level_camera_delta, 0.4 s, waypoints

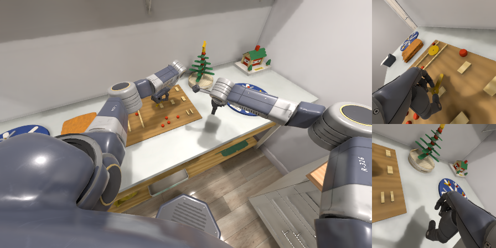R 150 479 457, 0 100 0, 36 0 93, 17, tips 16 24 106, 17 68 107, 6 44 74, -10 40 65, -21 39 59. L -156 537 572, 0 100 0, 98 0 21, 9, tips 18 -29 107, 18 -63 108, 6 -45 66, -10 -42 59, -22 -41 54. Base. Head 20 53. Camera 585, 0 80 60, 100 0 0

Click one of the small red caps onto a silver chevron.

R392528514500450500500t501500500i500501500m500500501r500500500l501500500 L442472479500547500491t500497498i501505498m500500500r500501501l501501501 B500500500 E499500
